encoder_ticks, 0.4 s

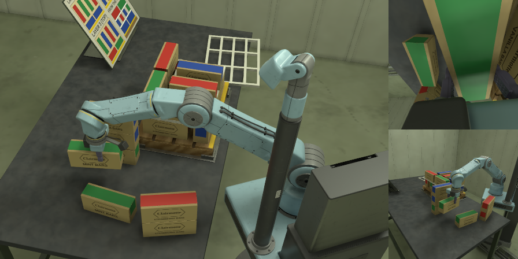R joints -64 56 1 55 -25 83 -27, 353 605 874, 0 -1 -100, 93 -37 0, 57. Torso joints 437. Base. Camera -735 663 2072, 66 -24 -71, -31 -95 3
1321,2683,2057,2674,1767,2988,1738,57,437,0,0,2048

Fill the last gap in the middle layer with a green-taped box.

1315,2649,2040,2542,1692,3202,1641,47,438,0,0,2048
